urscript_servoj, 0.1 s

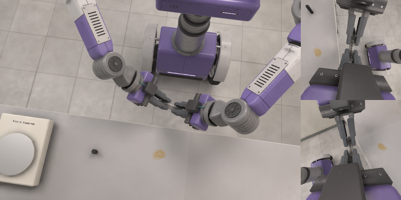R joints 43 55 47 93 -10 37 -84, 541 -107 111, 20 74 -64, 97 -26 0, 15. L joints 5 68 32 60 -11 63 -89, 554 -62 110, -18 -61 -77, -96 28 0, 15. Torso joints 205. Camera 732 -129 850, -26 -3 -97, -14 99 0
servoj([0.7535, 0.9613, 0.8132, 1.6289, -0.1663, 0.6442, -1.4621]) # right
rq_move(215) # right
servoj([0.0943, 1.1949, 0.5582, 1.0529, -0.2001, 1.0990, -1.5467]) # left
rq_move(215) # left
set_torso([0.205])

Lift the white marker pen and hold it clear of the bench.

rq_move(142) # right
rq_move(255) # left
